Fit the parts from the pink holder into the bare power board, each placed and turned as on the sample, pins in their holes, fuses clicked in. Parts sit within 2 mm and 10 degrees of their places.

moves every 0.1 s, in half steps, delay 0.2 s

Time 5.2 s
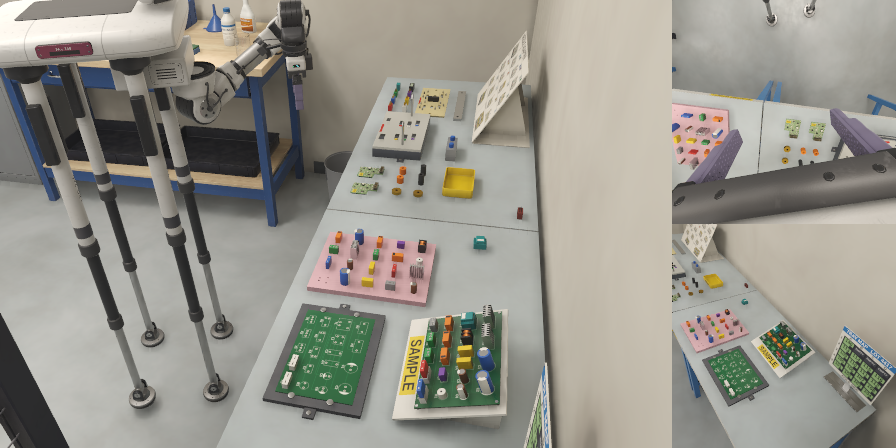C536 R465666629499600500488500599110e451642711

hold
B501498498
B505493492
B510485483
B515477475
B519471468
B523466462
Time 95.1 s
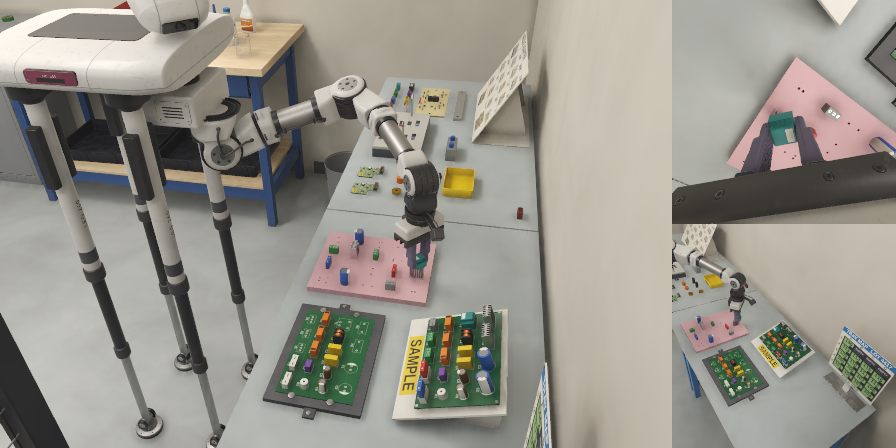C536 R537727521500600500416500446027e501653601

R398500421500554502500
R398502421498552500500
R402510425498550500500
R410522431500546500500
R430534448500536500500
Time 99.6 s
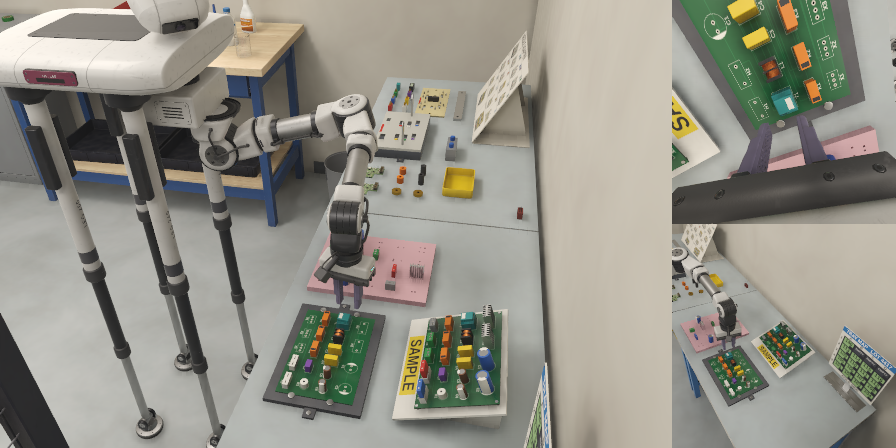C536 R497728491500600500412500547032e502656579

R568506566502610500500
R566512564502606500500
R558520556500594500500
R546524546500576500500
R532524530500550498500
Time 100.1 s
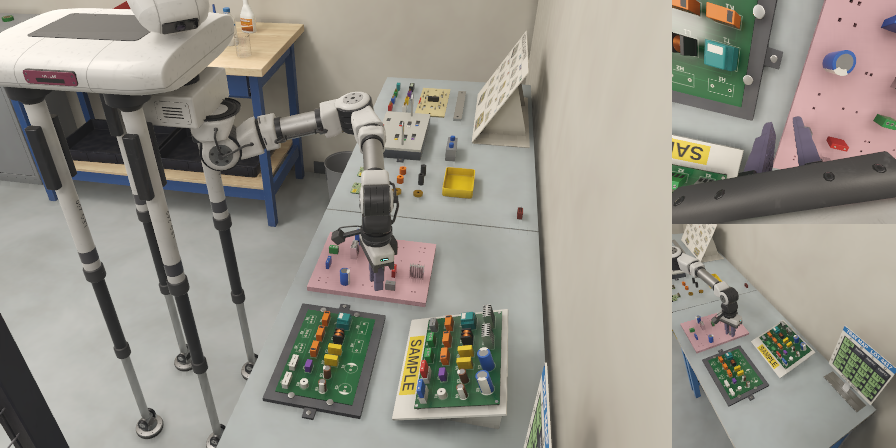C536 R512729506500600500476500597023e503662596

R516518516502526498500
R506510506502510500500
hold
R500500500500500500500
hold
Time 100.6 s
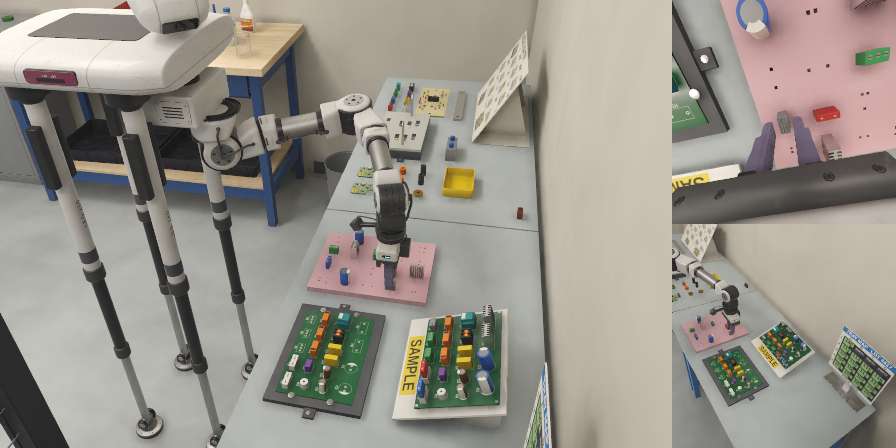C536 R520734515500600501525500597023e503666602

R500500500
R500512498
R500522498
R500524498
R500518500500500500485
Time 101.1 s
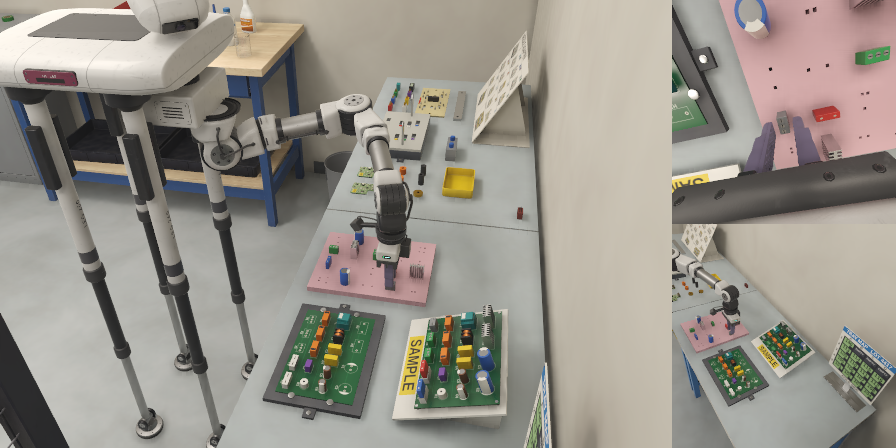C536 R520734515500600501525500597023e503666602

R500510500
R500504500
hold
hold
hold
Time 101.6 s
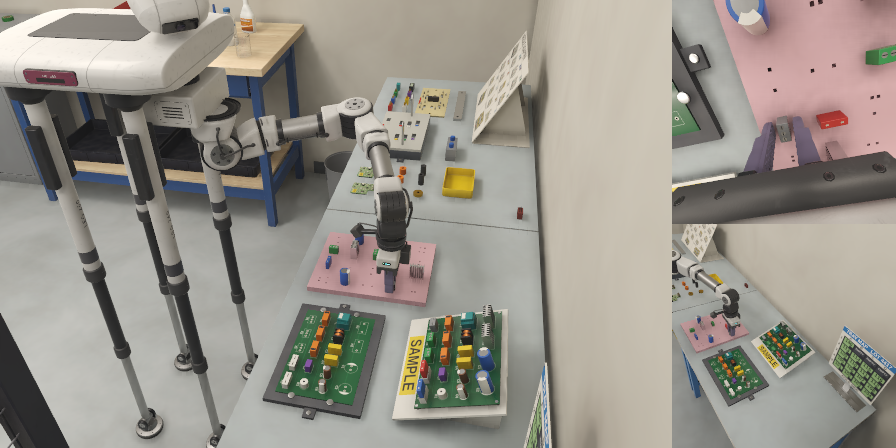C536 R520739515500600501525499597023e504668601

hold
R500500500500500500495
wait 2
R500482500
R498462500
R494442498500494500500
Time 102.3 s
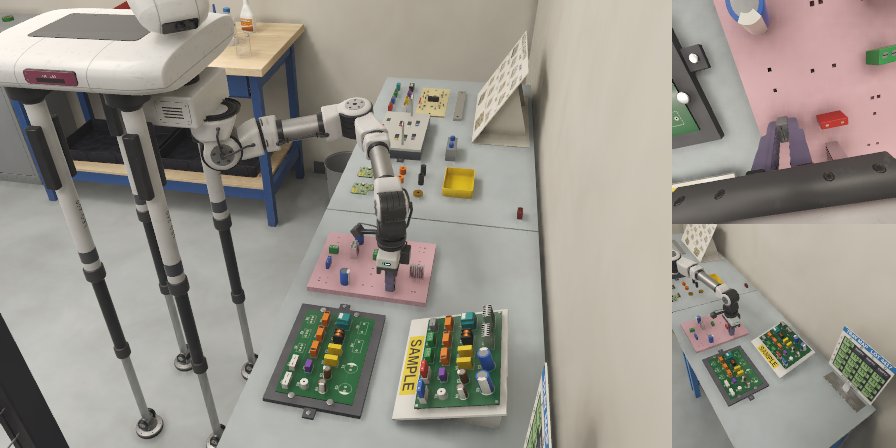C536 R520739515500600501525499597012e504668601

R486438492500486500500
R464452482500464500500
R438474468500440500500
R412490455500418500500
R398498447500402500500
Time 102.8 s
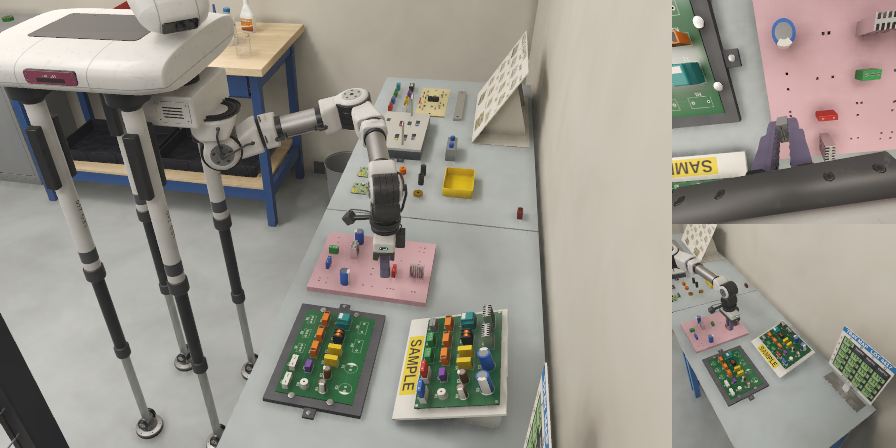C536 R515726512500600501507499600012e503661601

R388502445498394500500
R388502445498392500500
R392512445498394502500
R402524449498402502500
R424540462500424502500
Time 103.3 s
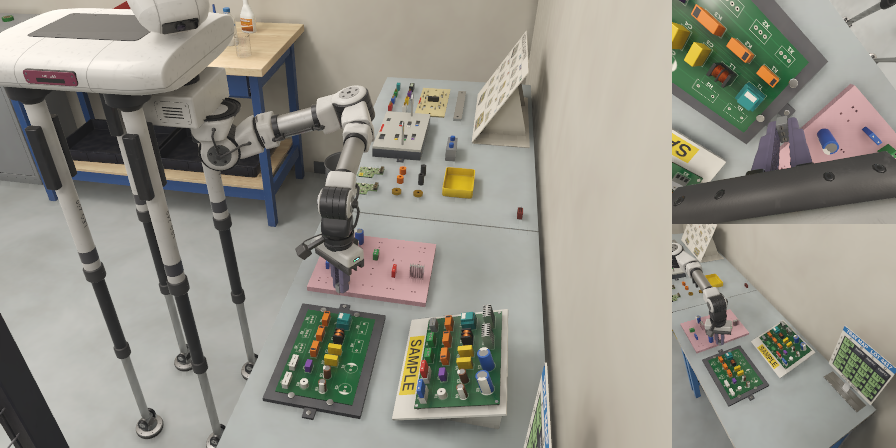C536 R491725500500600501434500575012e502654587

R450548476500450500500
R474544488498474500500
R492534496498490500500
R498518498
hold
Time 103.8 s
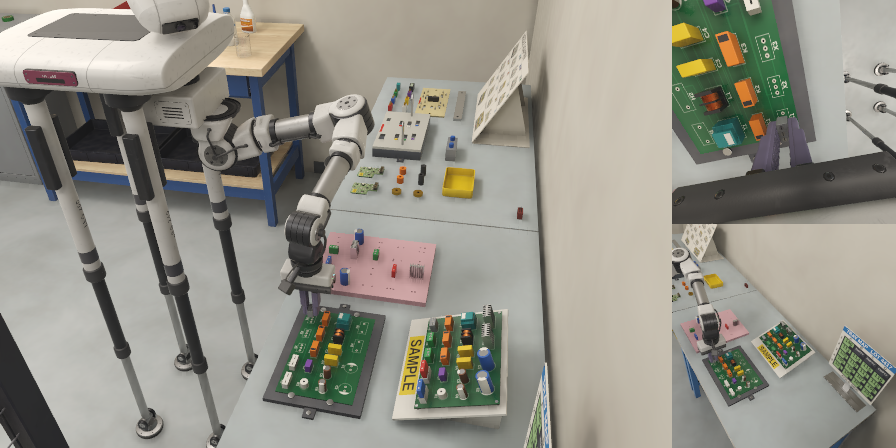C536 R474736491500600500403500525012e500654573

R500500500500500500500
hold
hold
hold
hold
R500502498
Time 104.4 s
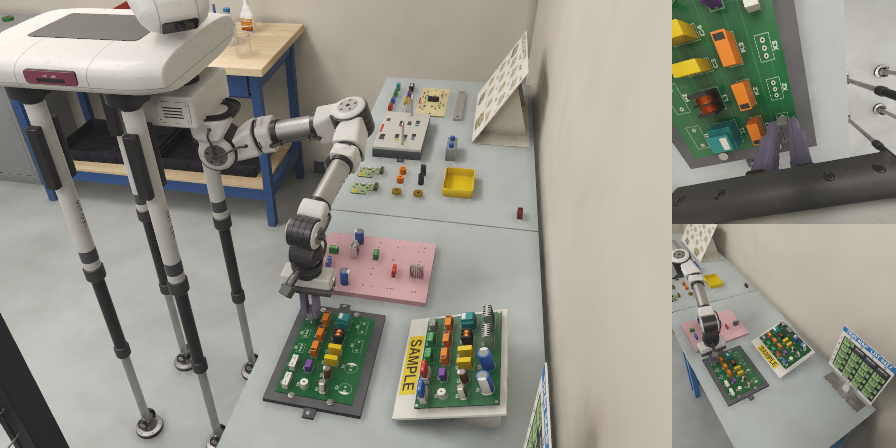C536 R474737491499600500403499525012e501655573

R500504498
R500508500
R500510500
R500508500
R500504500
hold
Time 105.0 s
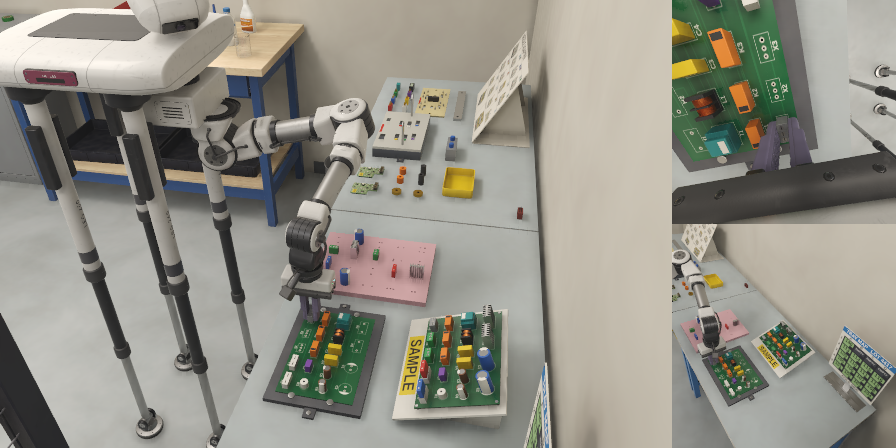C536 R474739491499600500403499525012e501656573

hold
R500500500500500500514
R500500500500500500505
hold
hold
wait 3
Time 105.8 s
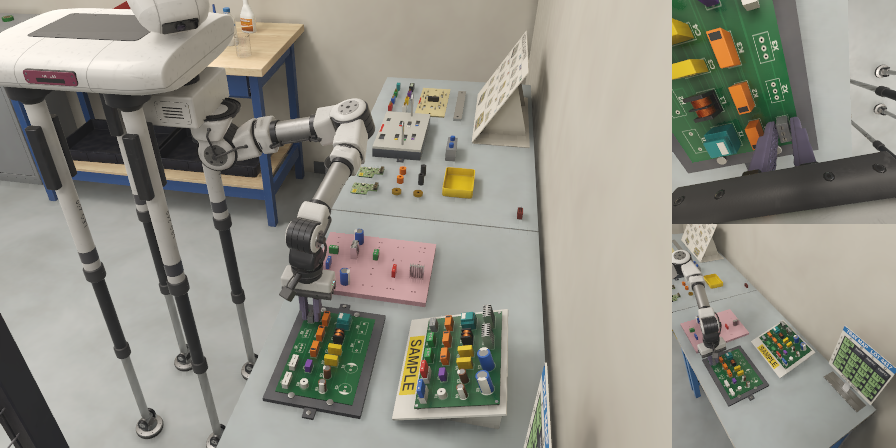C536 R474739490499600500403499525017e501656572

hold
R500488500
R500472502
R502458508500504500500
R504454516500512500506
R510466542500532500500
R516480570500554500500
R521494600502574500500
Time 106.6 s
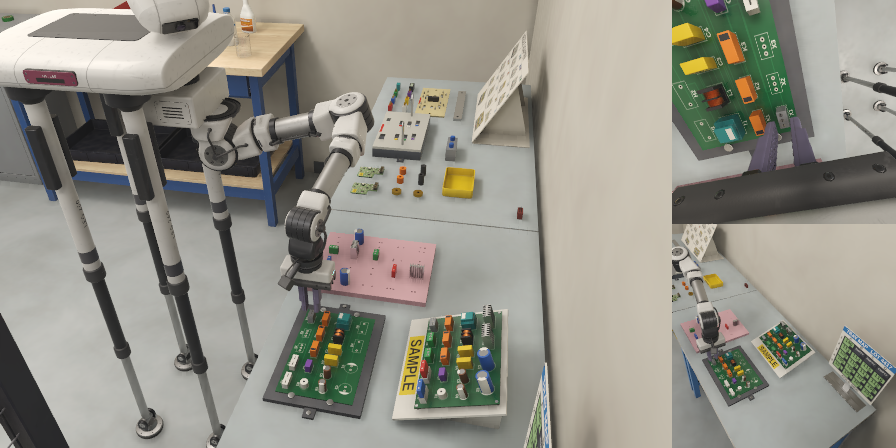C536 R474732492499600500404499528017e500653575

R525500620502588500500
R527500628500594500500
R527502630500596500500
R527506628502596500500
R527510626502594500500
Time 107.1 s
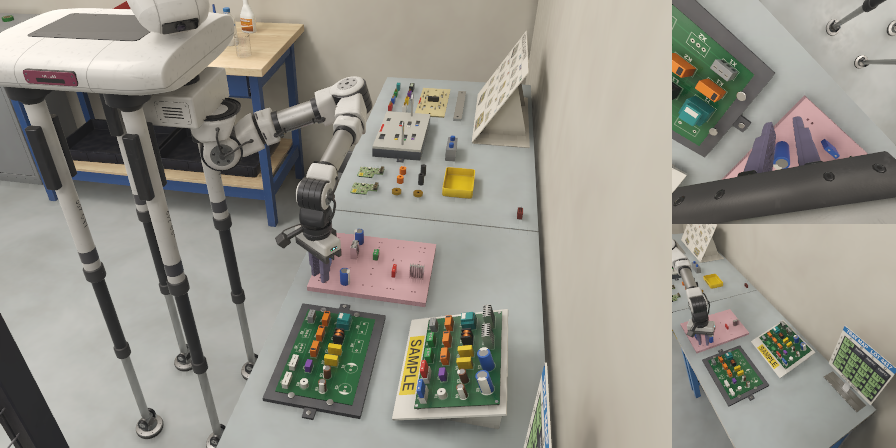C536 R479729514500600500435500576023e500653603

R523516610502584500500
R517520590502568500500
R512518558502544500500
R506512530502524500500
R502506510
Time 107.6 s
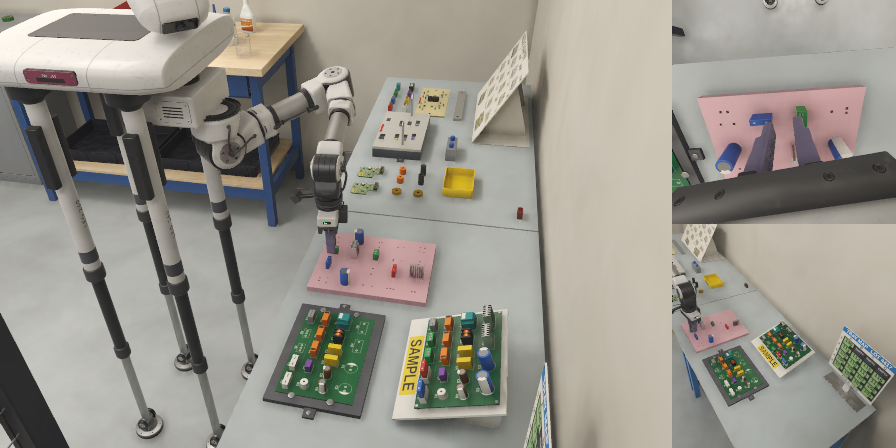C536 R485732547500600499514501599023e489659636

hold
hold
R502500500
R502502500
R500514500
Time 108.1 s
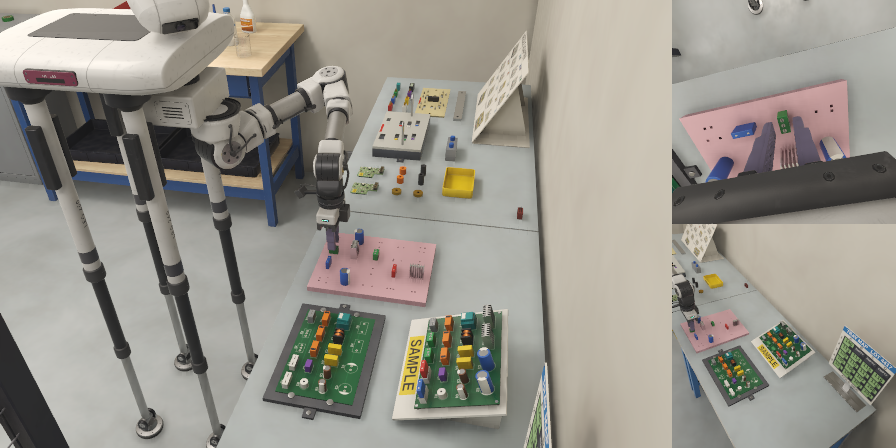C536 R486734551500600500525500597023e487660639

R500524500
R500524500
R500516500500500500485
R500510500
hold
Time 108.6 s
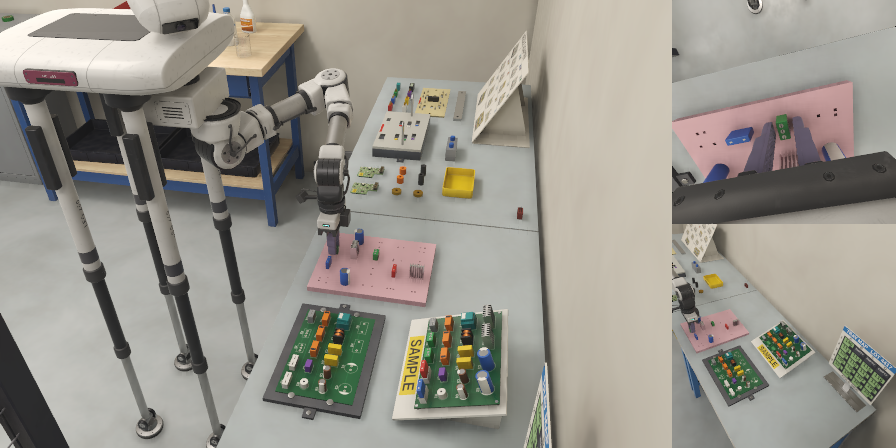C536 R486737551500600500525500597023e488662639

hold
hold
R500500500
R500500500500500500495
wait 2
R500482500
R500462498
R498444494500496500500
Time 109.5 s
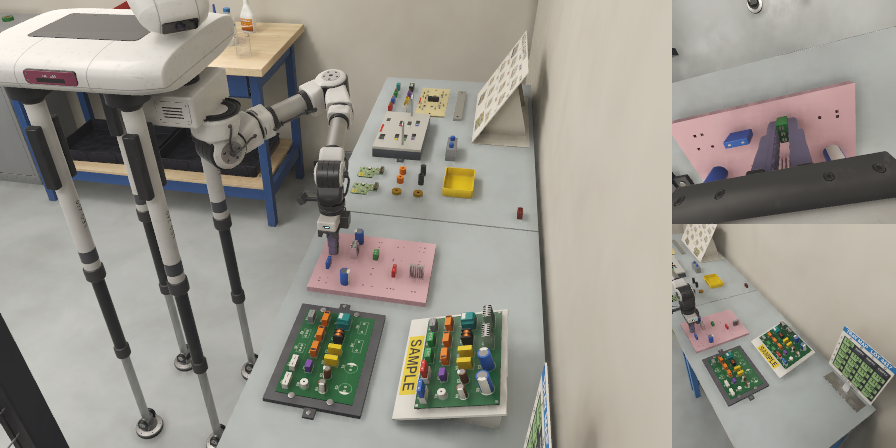C536 R486739551500600500525500597012e488663639

R496440482500488500500
R490456456500472500500
R484476424500454500500
R479490394500434500500
R473496374498420500500
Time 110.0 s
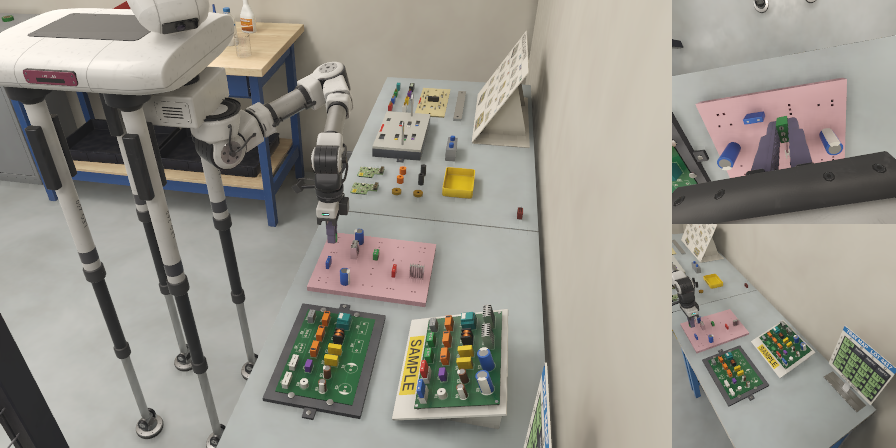C536 R485727547500600500515500599012e489656635

R471500364498414500500
R469500362498414500500
R469500362498412500500
R471502364498412500500
R473512370498416500500
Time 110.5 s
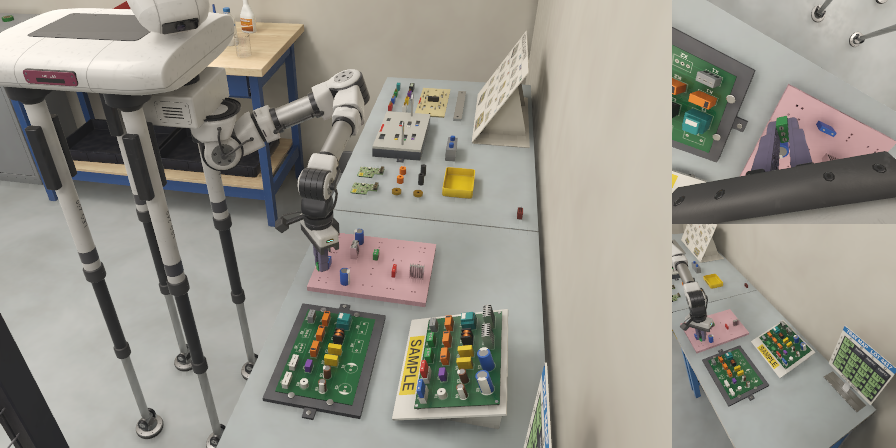C536 R479725515499600501449499586012e500650600

R475524380498424500500
R481540408498440498500
R486550438498460498500
R494546468498480500500
R500534488498492500500
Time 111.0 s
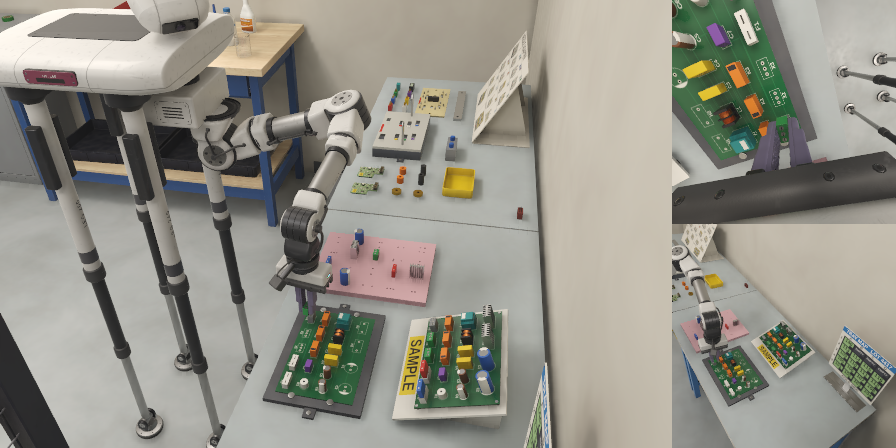C536 R472730484499600501406499534012e498650567

R502520498
R502508502500500500500
hold
hold
R500500500
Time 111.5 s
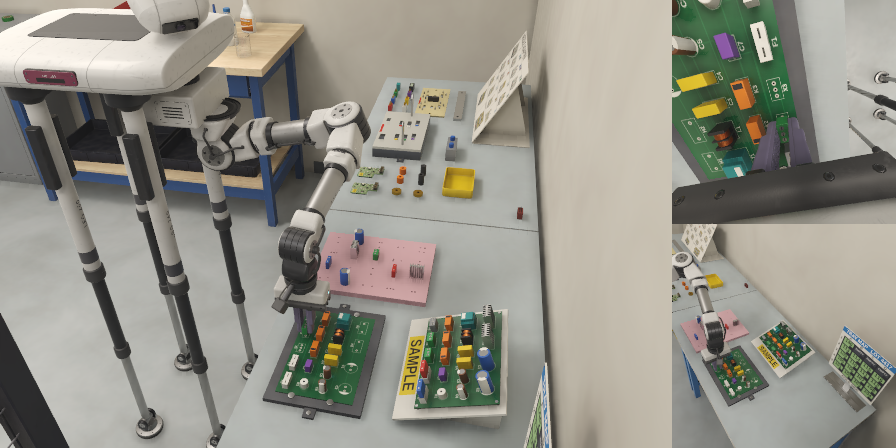C536 R471737480500600500403500525012e498654562

hold
R500504500
R500508500
R500510500
R500510500
hold
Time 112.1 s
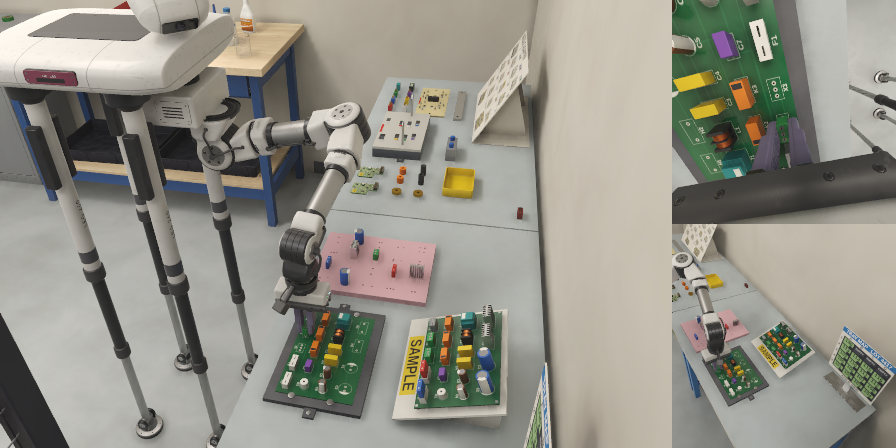C536 R472738480499600500403499525012e498654562

hold
hold
hold
R500502500500500500515
R500502500500500500505
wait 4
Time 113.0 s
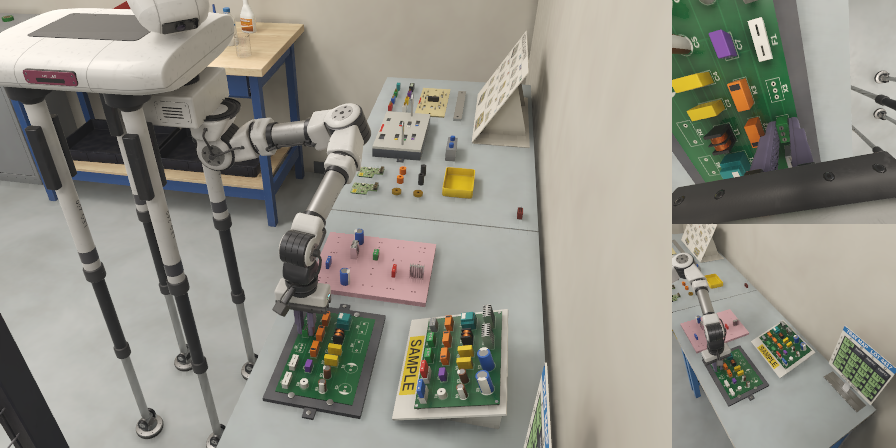C536 R472739480500600500403499525017e498655562

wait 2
R500482500
R500466500500498500500
R502450504500494500500
R506448510500488500506
R516460524500468500500e506486534
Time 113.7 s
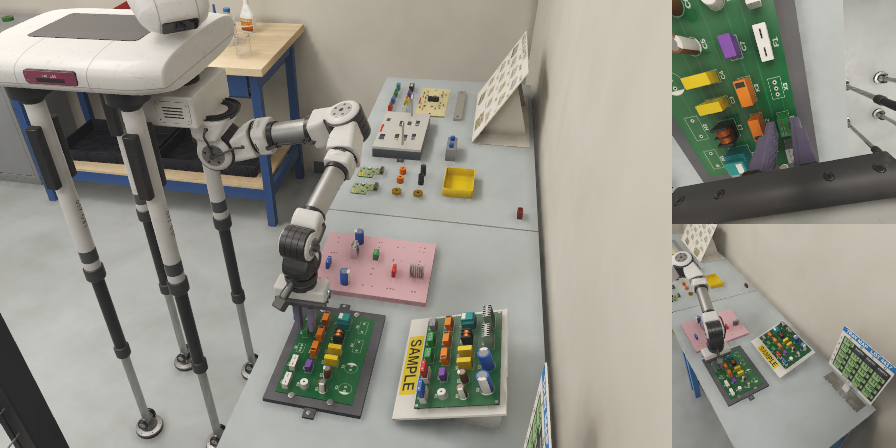C536 R472735480499600500403499524017e497653562

R526478540500444500500e514504550
R538492556500422500500
R546498566500406500500e514502574
R548500572500400500500e514506582
R548502572500398502500
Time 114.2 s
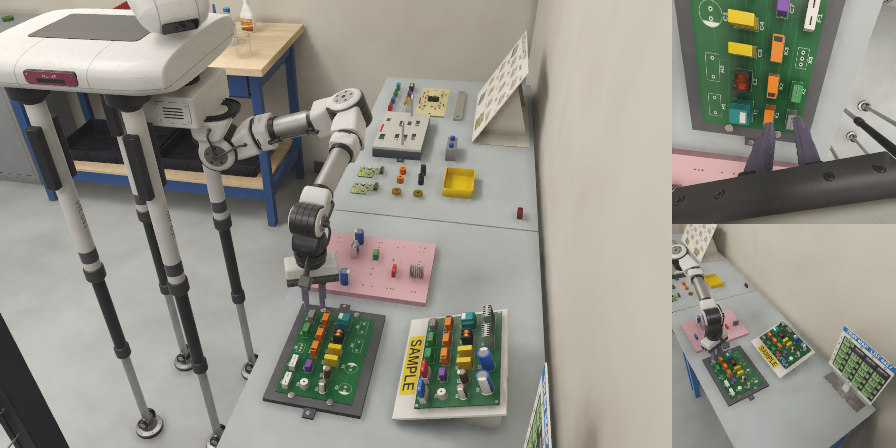C536 R477728488500600500401500487023e499650573

R548500572500398500500e502500580
R548500572500396500500e500506580
R548500574500396500500e494498578
R550502574500398500500e486482574
R548500572500398500500e490506576
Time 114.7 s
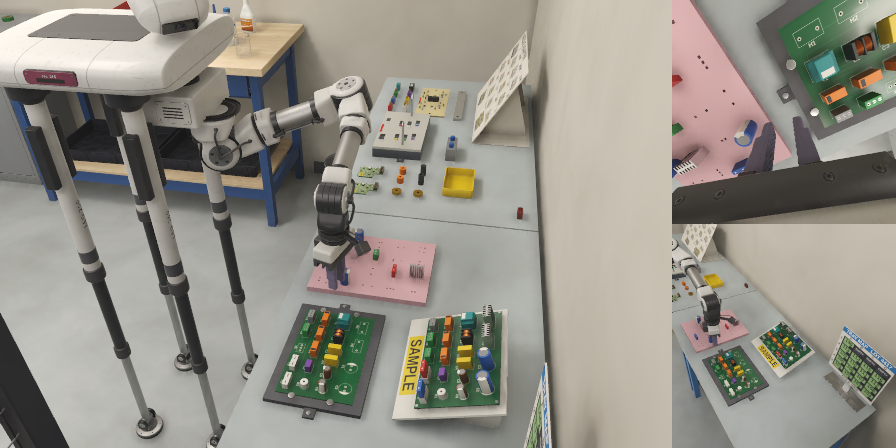C536 R490728508500600499458499409023e501651594

R548500572500398500500e490516574
R550500572500398502500
R550502574502398502500
R548506572502398500500
R546512570500400500500
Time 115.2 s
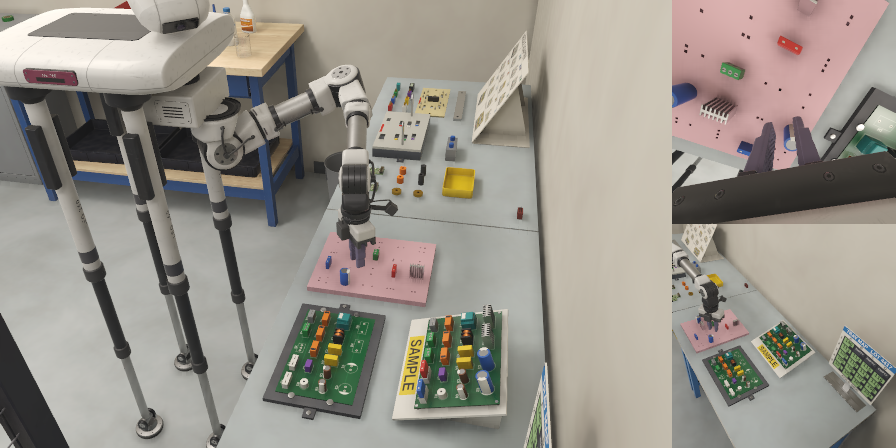C536 R502728528500600499547499412023e497651614

R540520562500412500500
R534524550500430500500
R522522532500456500500
R512516516500476500500
R504510506
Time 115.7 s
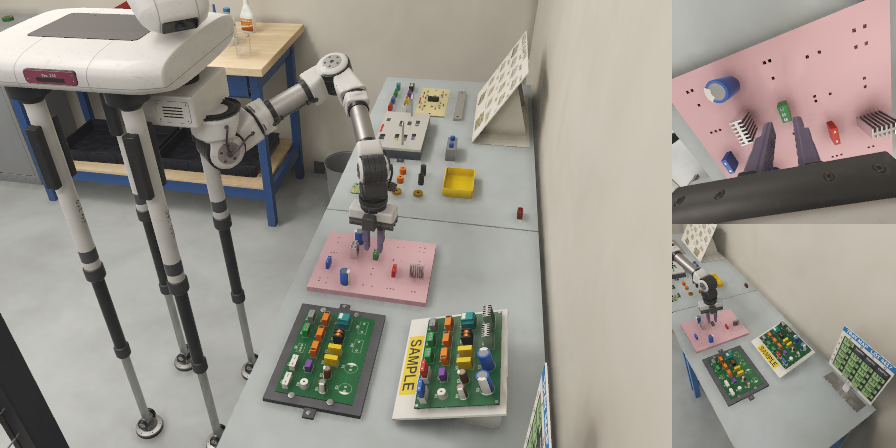C536 R512732543500600500595500469023e491647626

hold
hold
hold
R498512498
R500524498
R500524500
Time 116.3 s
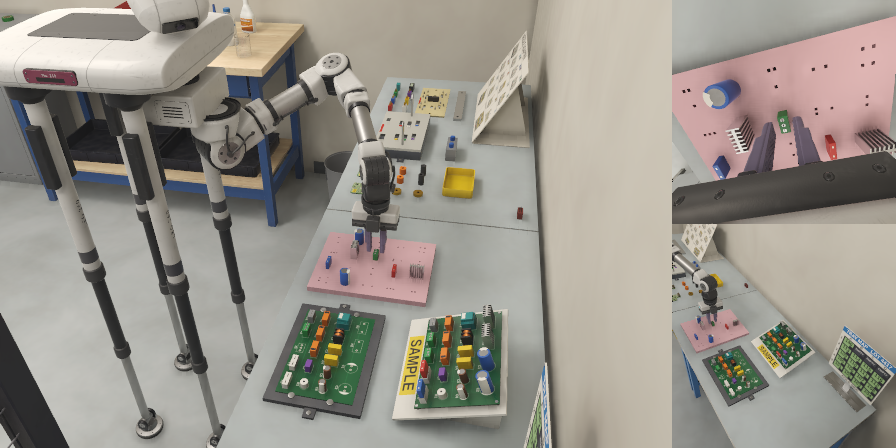C536 R513734545500600500597500475023e491647627

R500516500500500500485
R498510500
hold
R500502500
hold
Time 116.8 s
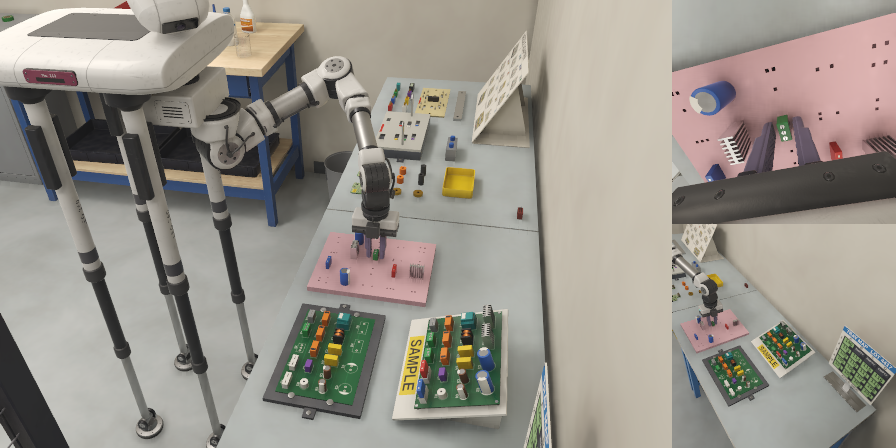C536 R513738545500600500597500475023e492649626

hold
hold
R500500500500500500495
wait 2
R500478500
R498454498500504500500
R492432488500516500500e490480502
R484424474500532500500e502506498
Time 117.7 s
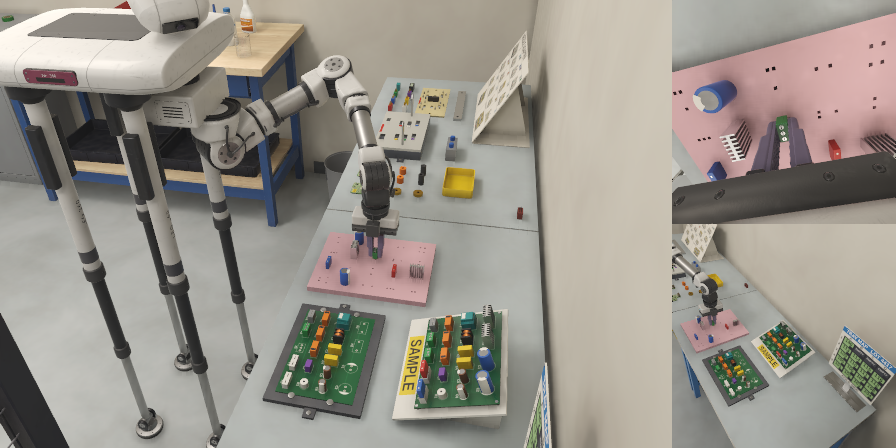C536 R513736545500600500597500475012e491649627

R472442452500556500500e518522478
R460470434500578500500e528520456
R452490422502592500500e534520436
R450498418502600500500e534522428
R451500414500602500500
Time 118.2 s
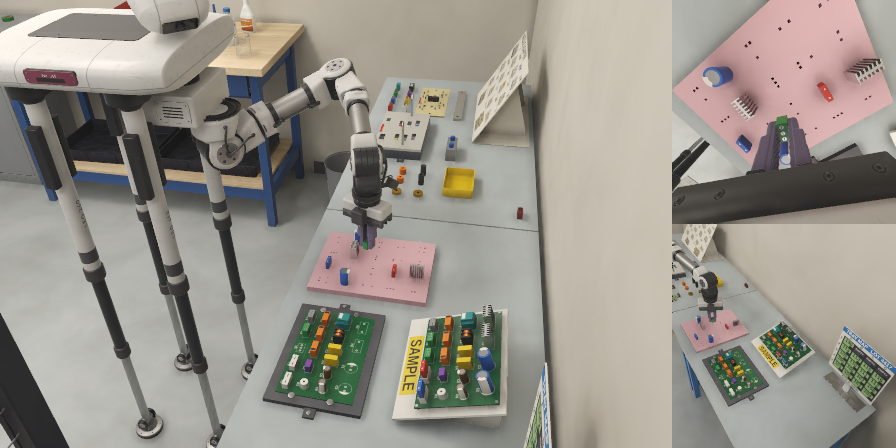C536 R506722533500600500575500434012e493649623

R449500414498602500500
R448500416498602500500
R448500416500602500500
R448500416500602500500
R448500416498602500500
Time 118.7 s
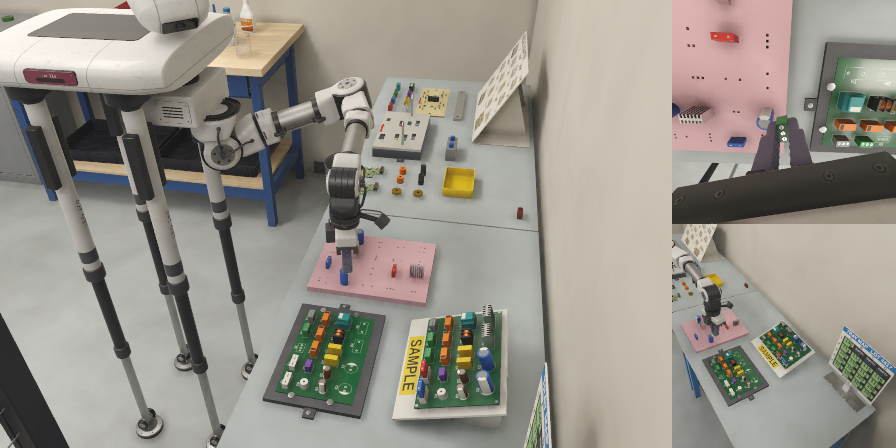C536 R495722514500600500503500400012e501655602

R450500416498602500500
R451498414500602500500
R448500416500602500500
R448502416500602500500
R452514420498598500500
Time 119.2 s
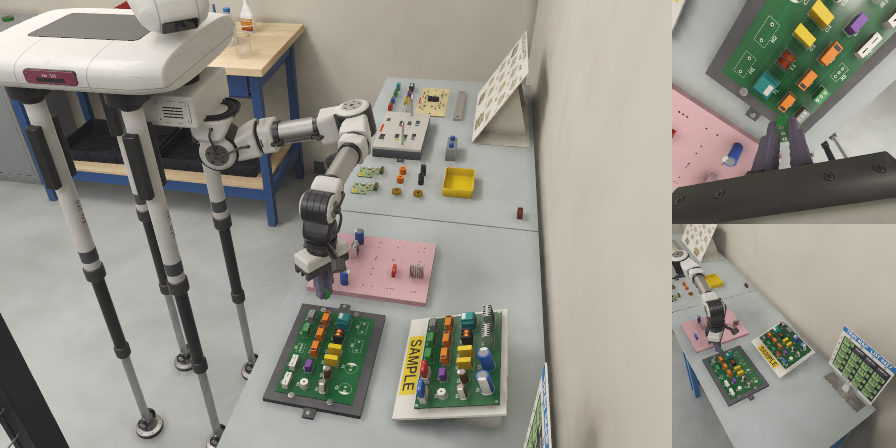C536 R481722489499600501417500445012e502659578

R456530426500590500500
R466550444500570500500e484542436
R476560462500546500500
R488556482498524500500
R496542494
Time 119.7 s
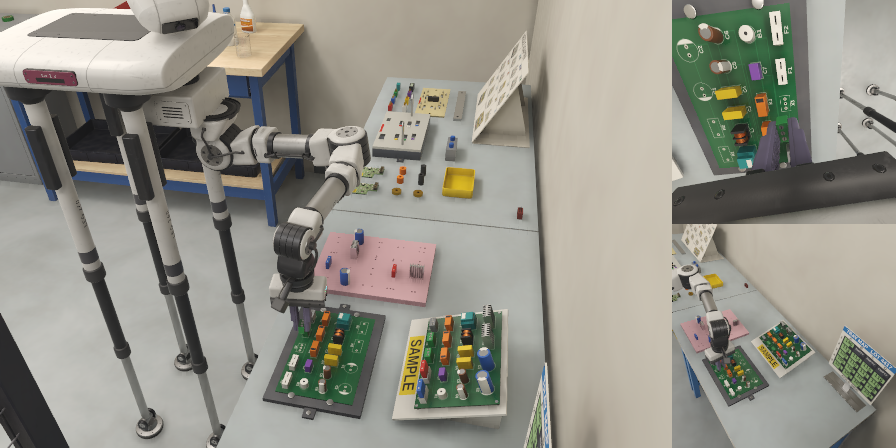C536 R470730471499600501402499517012e498666556

R500524500
R500508500500500500500
hold
hold
hold
R500502500
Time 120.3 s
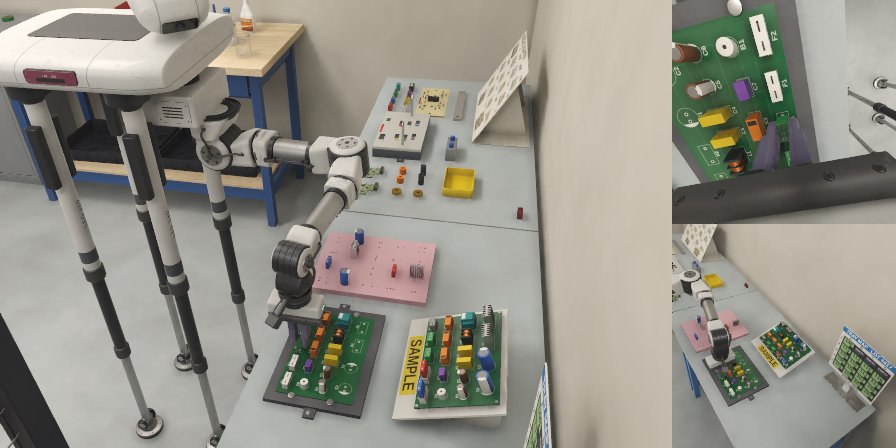C536 R469737469499600501403499524012e498671554

R500506500
R500510500
R500510500
R500508500
hold
hold
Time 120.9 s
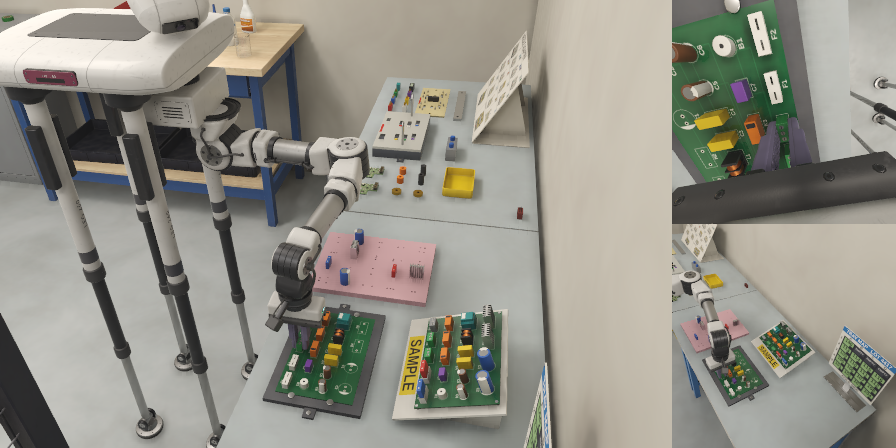C536 R469739469500600501403499524012e498672553

R500500500500500500514
R500500500500500500505
hold
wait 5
R500480500
R500458500
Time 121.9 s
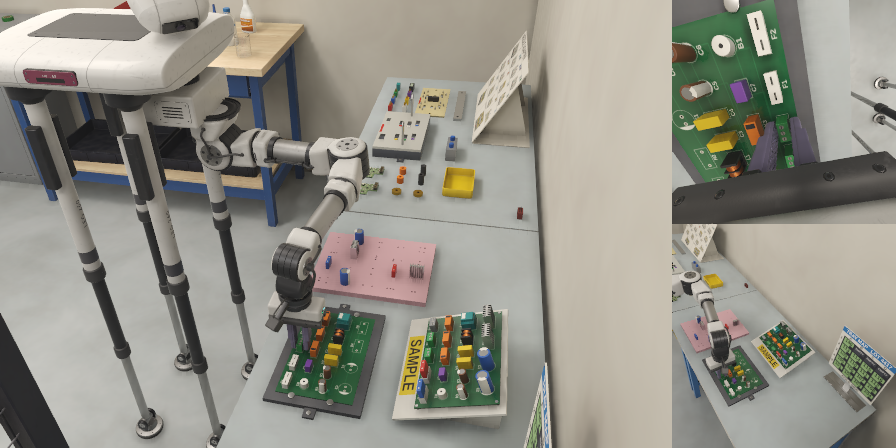C536 R469739469500600501403499524017e498672553

R504438504
R512432514
R532448534
R554472556
R576490578
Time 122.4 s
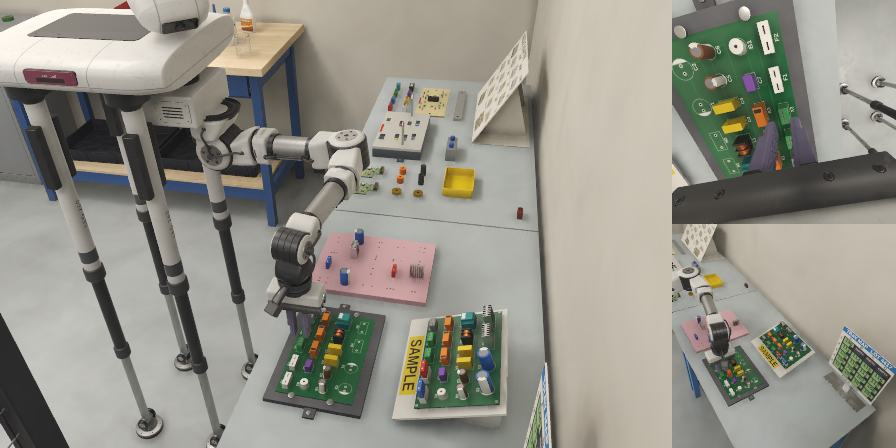C536 R470728470500600500403500524017e498667555

R589498593
R595500601
R597502603
R597500603
R597502601
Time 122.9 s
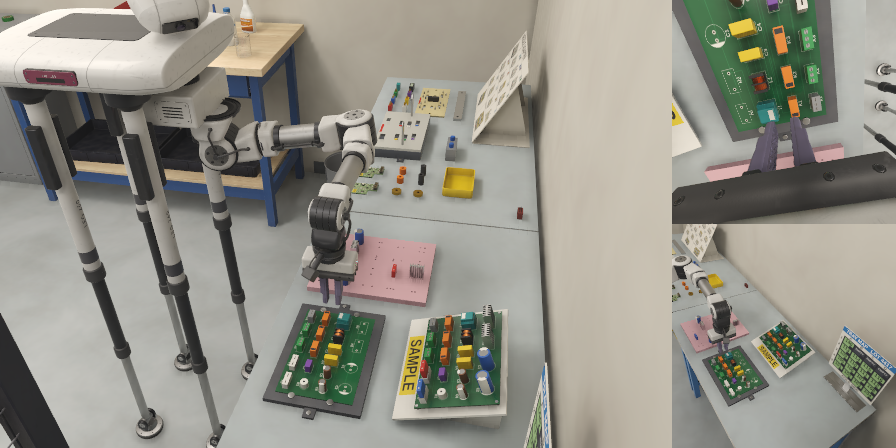C536 R486724488500600500403500524017e504665579

R595508601e493518596
R593520599e489522590
R583530586
R568536570
R542534544
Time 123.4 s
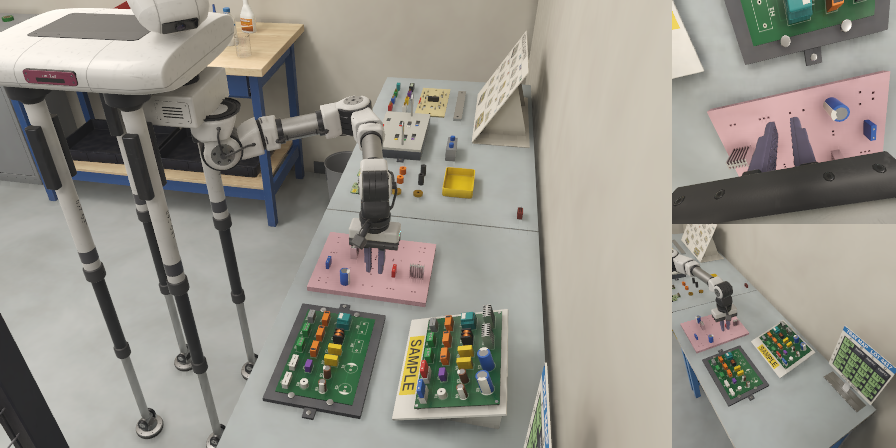C536 R513726517499600500403499524017e503668606

R522526522
R508514508
hold
hold
hold
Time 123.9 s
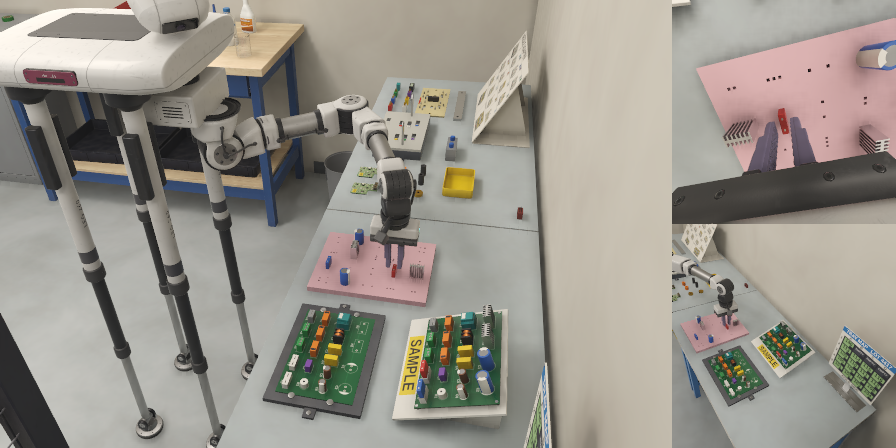C536 R523733528499600500403499524017e501671614

R502512500
R502526498
R500528498
R498518500500500500483
R500510500
hold
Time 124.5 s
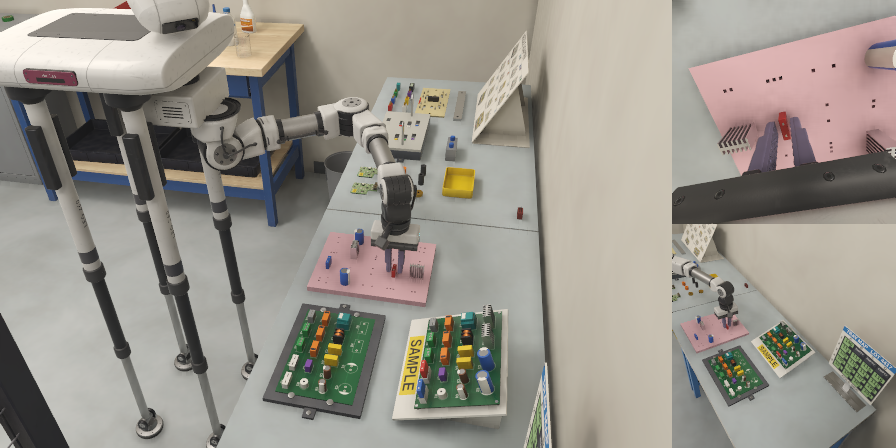C536 R524737528499600500403499524017e501673614

hold
R500500500
hold
hold
hold
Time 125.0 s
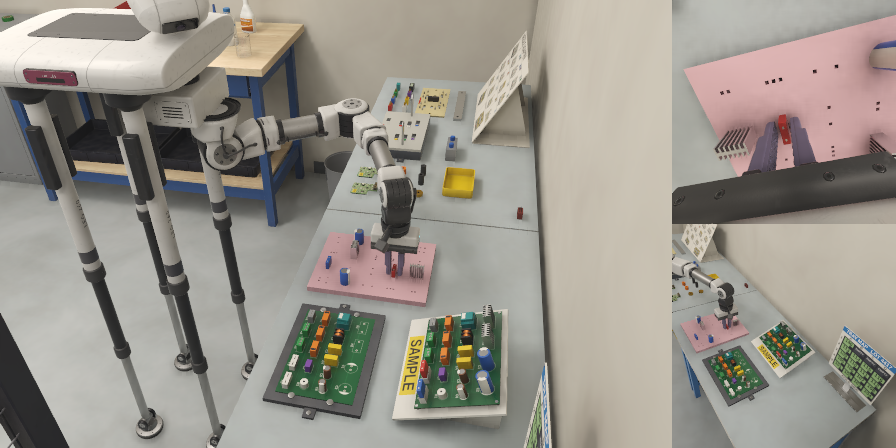C536 R524739528499600500403499524017e501674614

hold
R500480500
R498456500
R496436496
R490430488
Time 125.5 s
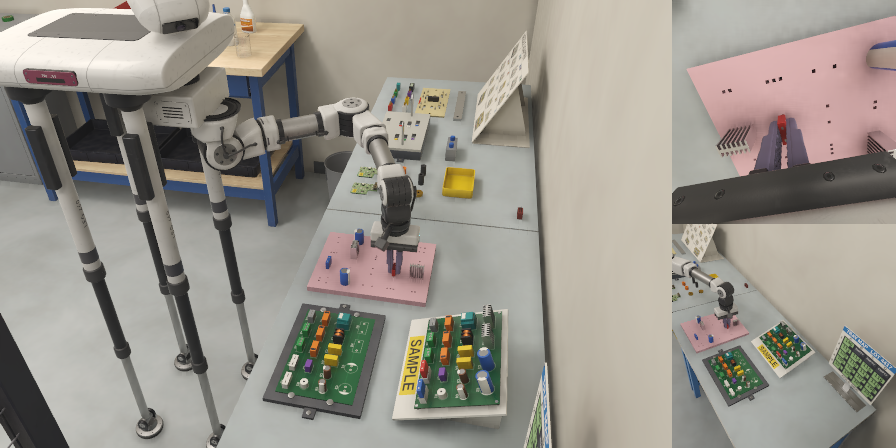C536 R524736528499600500403499524008e501673614

R472446468
R454472448
R438490426
R429498412
R421500404
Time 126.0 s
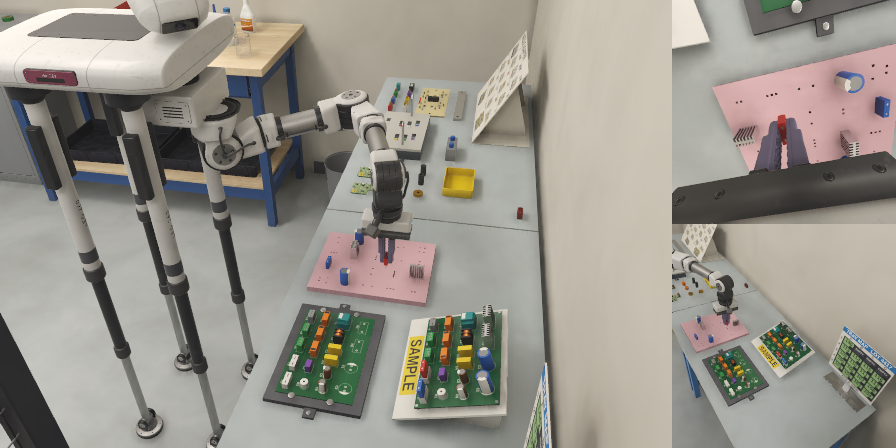C536 R517724520500600501403499524008e502666609

R419500404
R419500404
R419500406
R421500406e491506398
R421500404
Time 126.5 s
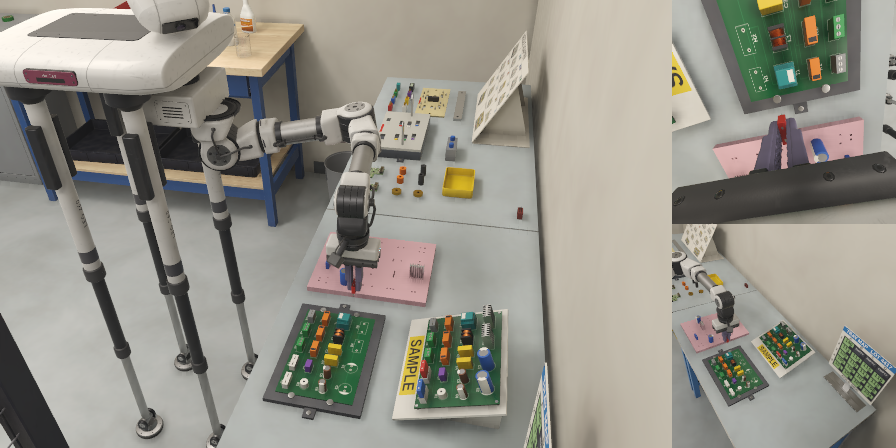C536 R497724495500600501403499524008e504664586

R421500404
R421500406
R423508410
R428518416
R446530436
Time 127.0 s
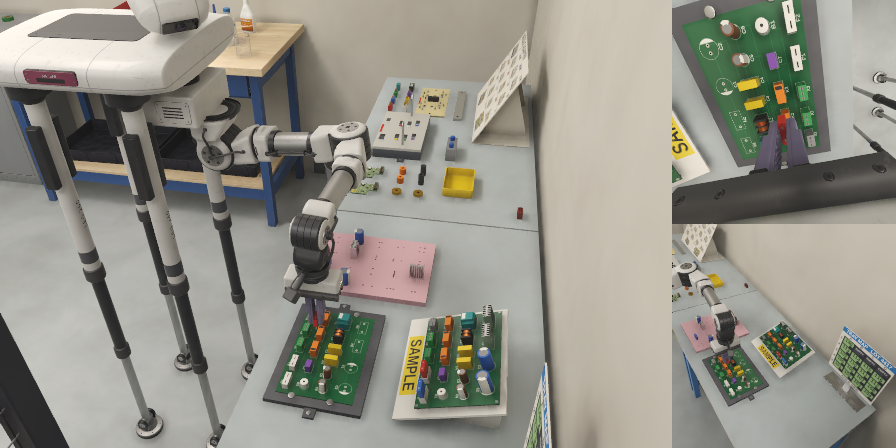C536 R479724473500600501403499524008e499664559

R464536458
R482534478
R494526490
R500514498
hold
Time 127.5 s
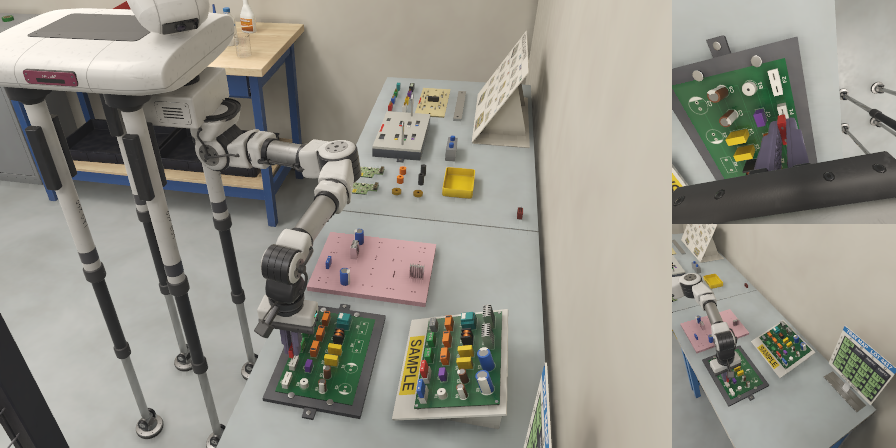C536 R466731458500600501403500524008e492668543

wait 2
R500502500
R500504500
R500508500
R500510500
R500512500
